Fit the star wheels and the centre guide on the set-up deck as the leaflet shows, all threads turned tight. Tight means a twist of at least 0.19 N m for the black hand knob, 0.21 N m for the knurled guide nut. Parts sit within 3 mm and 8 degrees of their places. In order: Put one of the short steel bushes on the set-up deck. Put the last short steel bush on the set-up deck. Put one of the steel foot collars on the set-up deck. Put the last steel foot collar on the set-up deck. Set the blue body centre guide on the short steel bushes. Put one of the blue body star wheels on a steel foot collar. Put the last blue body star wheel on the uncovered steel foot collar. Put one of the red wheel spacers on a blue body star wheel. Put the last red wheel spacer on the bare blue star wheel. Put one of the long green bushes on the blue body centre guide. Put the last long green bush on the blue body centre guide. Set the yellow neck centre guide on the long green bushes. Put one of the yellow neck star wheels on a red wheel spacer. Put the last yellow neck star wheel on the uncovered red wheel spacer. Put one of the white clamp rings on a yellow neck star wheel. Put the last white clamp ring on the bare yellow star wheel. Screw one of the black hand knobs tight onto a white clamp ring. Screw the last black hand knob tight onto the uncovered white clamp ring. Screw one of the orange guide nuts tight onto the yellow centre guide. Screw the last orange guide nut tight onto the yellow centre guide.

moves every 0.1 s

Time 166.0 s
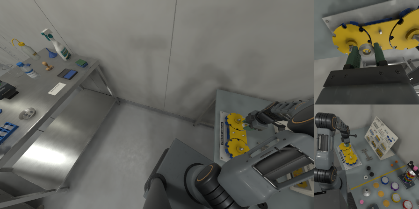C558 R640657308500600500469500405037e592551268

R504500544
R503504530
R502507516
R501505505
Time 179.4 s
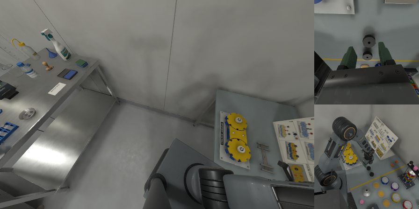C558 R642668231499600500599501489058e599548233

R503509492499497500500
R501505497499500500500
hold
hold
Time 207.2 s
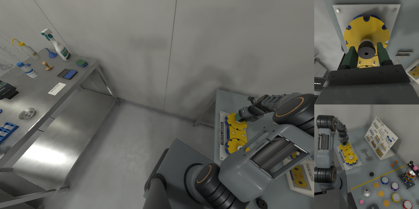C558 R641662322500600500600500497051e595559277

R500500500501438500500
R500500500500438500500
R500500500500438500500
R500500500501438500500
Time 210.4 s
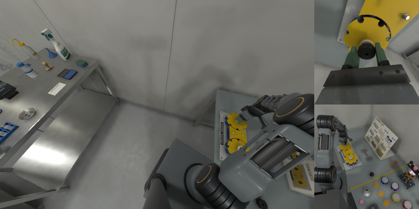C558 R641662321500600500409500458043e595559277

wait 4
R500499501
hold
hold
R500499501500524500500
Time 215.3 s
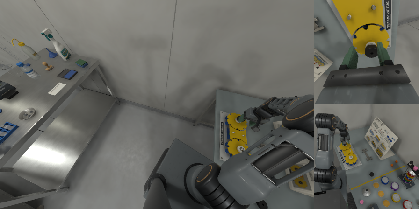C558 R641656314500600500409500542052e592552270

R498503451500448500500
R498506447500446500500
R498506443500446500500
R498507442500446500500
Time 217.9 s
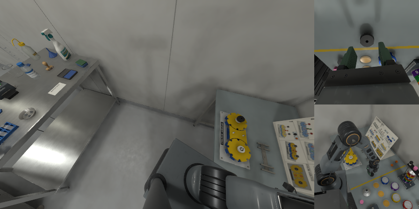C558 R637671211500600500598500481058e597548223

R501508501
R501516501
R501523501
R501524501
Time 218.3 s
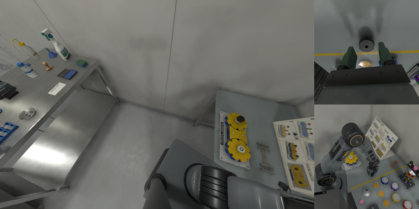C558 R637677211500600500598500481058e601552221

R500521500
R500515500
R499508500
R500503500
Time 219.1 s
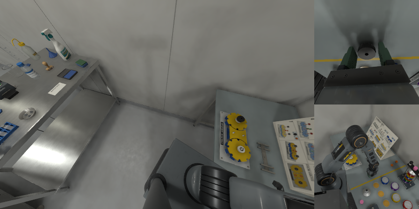C558 R637684211500600500598500481052e606556220

hold
hold
hold
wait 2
R500494500
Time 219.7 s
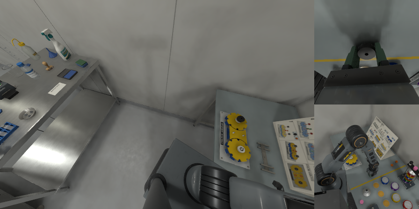C558 R637684211500600500598500481042e606556220

R500485500
R500471501
R500460504500498500500
R498458517500491500500
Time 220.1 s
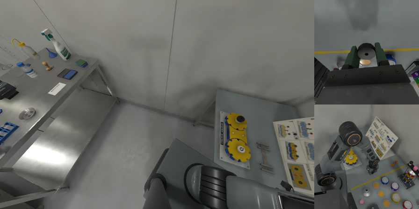C558 R637671212500600500599500483042e599549223

R495462532500482500500
R493470544500468500500
R492476550501457500500
R491481553501453500500
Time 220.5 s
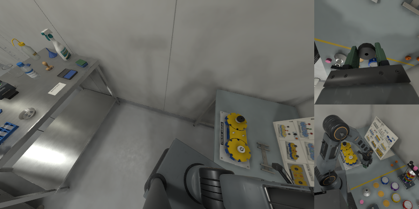C558 R634659230500600500595500531042e587541233

R490483555501455500500
R490483555501457500500
R491483555501458501500
R491484556500456501500
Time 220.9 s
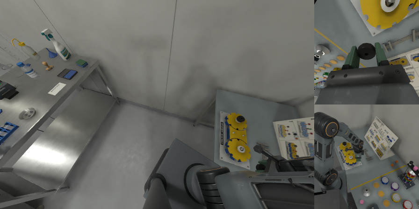C558 R630652253500600499559500580042e578537241

R491485555501455500500
R492488550501457500500
R493492542501463500500
R495499530501477500500
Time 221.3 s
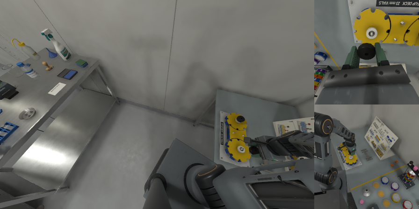C558 R626647272501600500507500600042e574536246

R497504518
R499505508
hold
R500500501500500500500
hold
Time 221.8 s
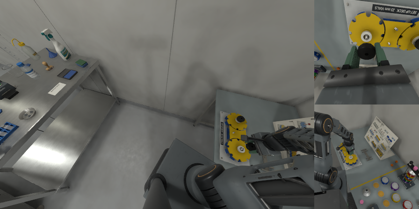C558 R625649275500600500504500600042e575537248

hold
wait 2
R501507500
R501515500
R500520500
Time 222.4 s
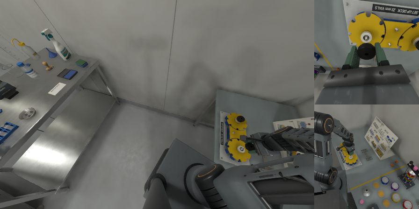C558 R626651275500600500504500600042e577538250

R500520499
R499517499
R500513500
R500510500
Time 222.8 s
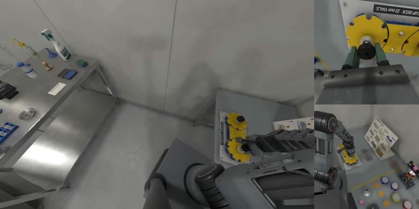C558 R626658275500600500504500600042e582540252

R500509500
R500508500
R500507500
R500504500
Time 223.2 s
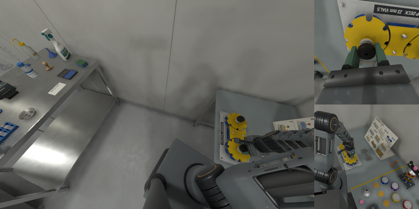C558 R626662275500600500504500600042e585542253

R500502500
hold
hold
R500502500500523500500
R500502500500547500500
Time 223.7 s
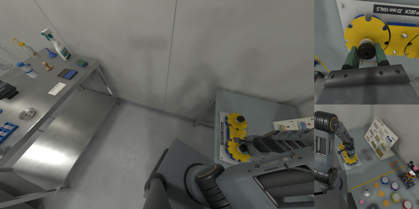C558 R626662275500600500515500599042e585542254

R500502500500559500500
R500502500500560500500
R500502500499560500500
R500502500499560500500
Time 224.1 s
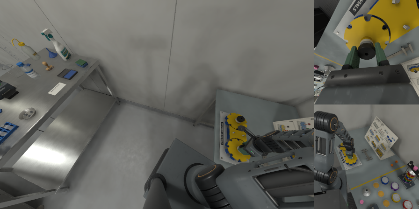C558 R626662275500600500583500555042e585542254

R500502500500560500500
R500502500500560500500
R500502500500560500500
R500502500500560501500
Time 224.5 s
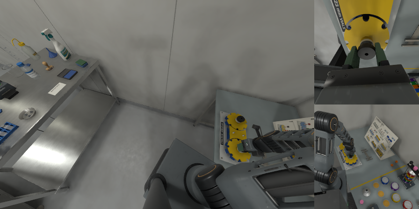C558 R626662275500600500597500475042e585542254

R500502500500561501500
R500502500499561500500
R500502500499560500500
R501502500500560501500
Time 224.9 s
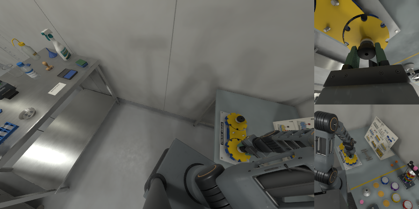C558 R626662275500600500545500410042e585542254

R501502500500560501500
R501501500499560500500
R501501500499560500500
R501501500499560500500
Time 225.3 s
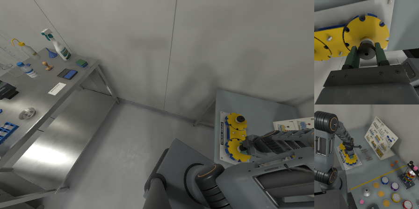C558 R626662275500600500462500408042e585542254

R501501500499560500500
R500501500499560500500
R500501500499560501500
R500501500500560501500
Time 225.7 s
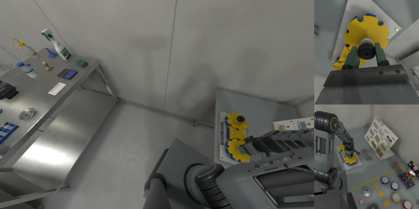C558 R626662275501600500405501467042e585542254

R500501500500560501500
R500501500500560501510
R500501500500559501500
R500501500500552501500
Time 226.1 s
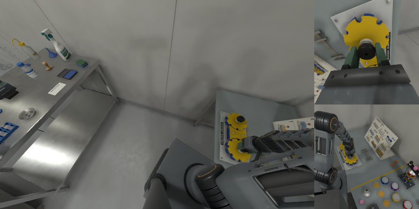C558 R626662275501600500409500540043e585542254

R500500500500511501500
R500500500500467500500
R500500500500443500500
R500500500500438500500
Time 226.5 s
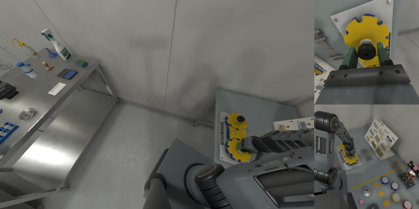C558 R626662275500600500404500528052e585542254

R500500500500438500500
R500500500501437500500
R500500500501438500500
R500500500500438500500
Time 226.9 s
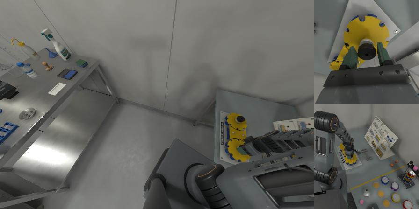C558 R626662275500600500418500443052e585542254

R500500500500438500500
R500500500500437500500
R500500499501438500500
R500500500500438500500
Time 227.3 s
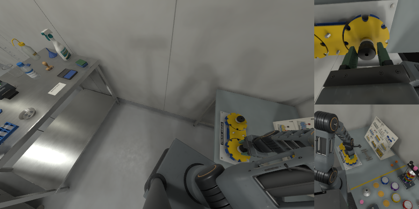C558 R626662275500600500493500400052e585542254

R500500500500438500500
R500500500500437500500
R500500500500437500500
R500500500500438500500
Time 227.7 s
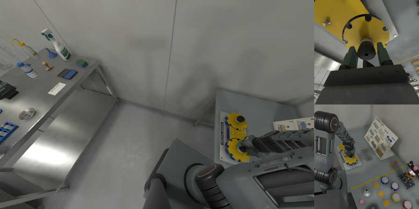C558 R626662275500600500574500432052e585542254

R500500500500438500500
R500500500500438500500
R500500500500438500500
R500500500500438500500
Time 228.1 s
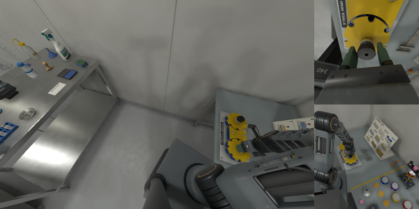C558 R626662275500600500599500515052e585542254

R500500500500438501500
R500500500501438501500
R500500500501438500500
R500500500501437499479
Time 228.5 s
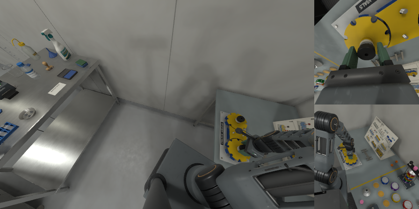C558 R626662275499600500561500580052e586542254

R500500500500438500500
R500500500500446500500
R501500500500487500500
R500500500500532500500
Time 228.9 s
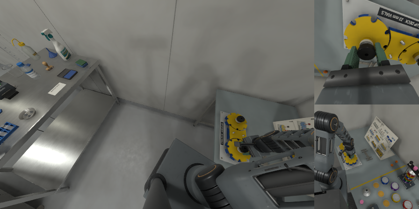C558 R626662275500600500491500600043e586542254

R500500500500557500500
R500500500500562500500
R500500500500562500500
R500499500499562500500
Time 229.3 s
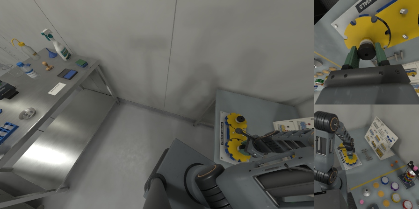C558 R626663275500600500568500573043e586542254

R500499500499563500500
R500499500499563500500
R500499500499562500500
R500499500499562500500
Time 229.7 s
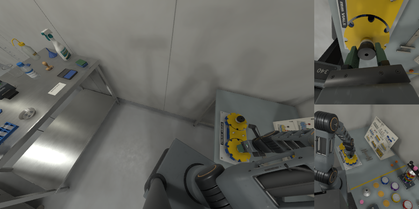C558 R626663275500600500600500492043e585542254

R500499500499562501500
R500499500500562501500
R500499500500562500500
R500499500500563500500
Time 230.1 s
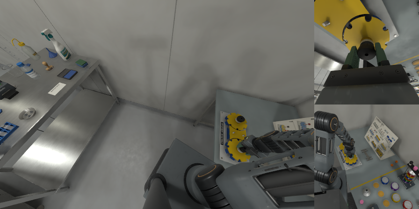C558 R626663275500600500556500417043e585542254

R500499500500562501500
R500499500500563501500
R500499500500562500500
R501499500500562500500
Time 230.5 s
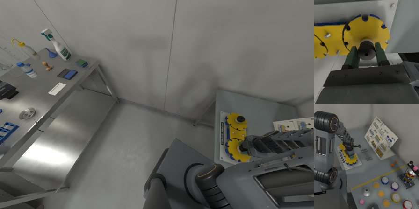C558 R626663275500600500472500404043e585542254

R500499500500563500500
R500499500499563500500
R500499500499563501500
R500499500500562501500
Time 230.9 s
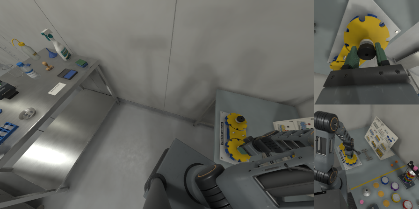C558 R626663275500600500407500462043e586542254

R500499500499562501500
R500499500499563501510
R500499500500563501508
R500499500500558501500
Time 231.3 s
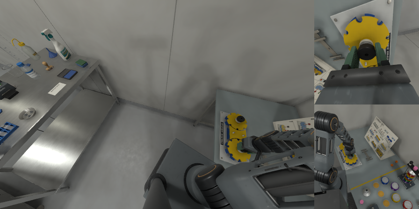C558 R626663275501600500412500548043e586542254

R500499500500538501500
R500499500500515501500
hold
hold
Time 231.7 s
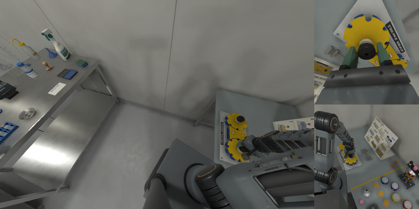C558 R626662275500600500434500575051e586542254

hold
hold
R500500500500475500500
R500500500500450500500
R500500500500439500500
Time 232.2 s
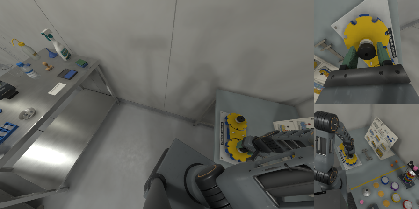C558 R626663275500600500418500557051e586542254

R500499500501438500500
R500499500501438500500
R500500500501438500500
R500500500500438500500
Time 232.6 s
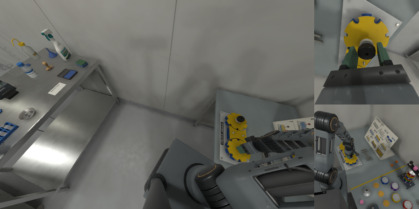C558 R626662275500600500404500473051e585542254

R500500500500438500500
R500500500500438500500
R500500500501438500500
R500500500501438500500
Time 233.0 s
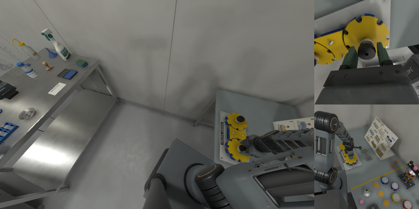C558 R626662275500600500471500404051e585542254

R500500500501438500500
R500500500500437500500
R500500500500438500500
R500500500500438500500
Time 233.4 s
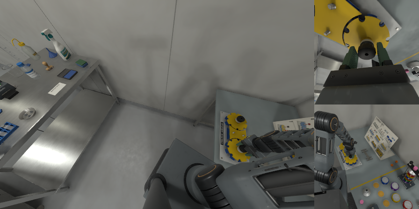C558 R626662275500600500556500417051e585542254

R500500500500437500500
R500500500500437500500
R500500500501438500500
R500500500501437500500
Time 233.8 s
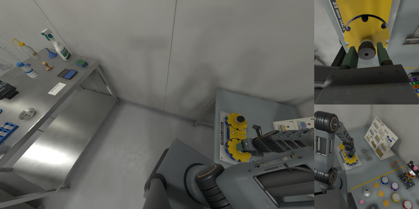C558 R626662275500600500598500481051e585542254

R500500500500438500500
R500500500500438500500
R500500500500437500500
R500500499501438500500
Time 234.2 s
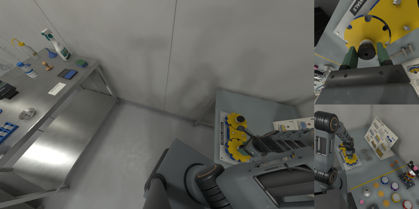C558 R626662275500600500569500572051e586542254

R500500500501437500480
R500500500500438500500
R500500500500446500500
R500500500500488500500
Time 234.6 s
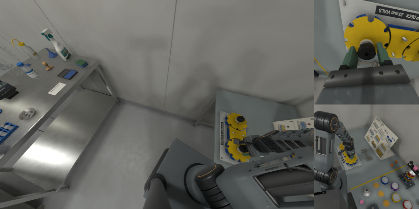C558 R626663275500600500498500600051e586542254

R500499500500533500500
R501499500500557500500
R501499500500563500500
R500499500499563500500
